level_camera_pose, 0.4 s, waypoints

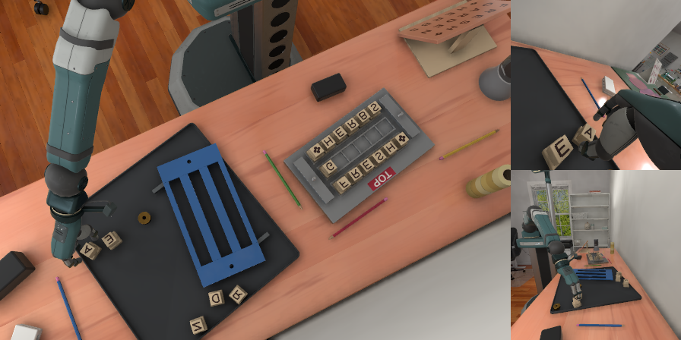R -397 1039 74, 9 99 -9, -51 -3 -86, 29, tips 15 16 124, 15 78 126, 6 43 74. Base. Camera 1849, 0 97 24, 100 0 0
R401760269509599491449497414029t500500500i500500500m500500500 B500500500

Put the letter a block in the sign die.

R400762268509599491450496413022t500505500i500494500m501500500 B501500500
